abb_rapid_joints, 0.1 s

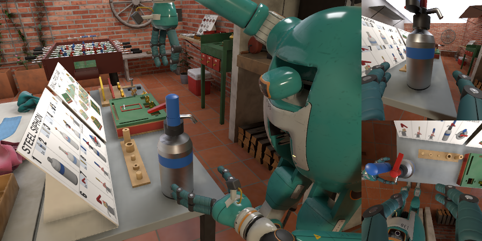R joints 125 53 -86 91 119 -93 141, 449 -90 356, 1 -1 -100, 22 -98 1, 54, tips 0 -36 145, 12 35 147, -12 35 147. L joints 12 28 -9 100 -66 57 -172, 424 95 96, 29 -96 0, -96 -29 0, 126, tips 0 73 145, 12 -72 146, -12 -72 146. Torso joints 477. Base. Camera 592 561 501, -23 -87 -43, -96 28 -4
T_ROB_R: MoveAbsJ [125.0,52.7,-86.2,90.6,119.1,-93.2,140.8], vmax, fine, tool0;
T_ROB_R: g_MoveTo 54.4;
T_ROB_R: Set_thumb [0.0,-36.3,145.1];
T_ROB_R: Set_index [11.5,35.1,146.8];
T_ROB_R: Set_middle [-11.5,35.3,146.5];
T_ROB_L: MoveAbsJ [12.4,28.3,-8.7,99.8,-66.0,57.2,-172.0], vmax, fine, tool0;
T_ROB_L: g_MoveTo 126.1;
T_ROB_L: Set_thumb [0.0,72.8,145.1];
T_ROB_L: Set_index [11.5,-72.2,146.4];
T_ROB_L: Set_middle [-11.5,-72.2,146.3];
Set_torso [476.8];
Set_base [0.0,0.0,0.0];

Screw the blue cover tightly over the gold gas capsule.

Stop;
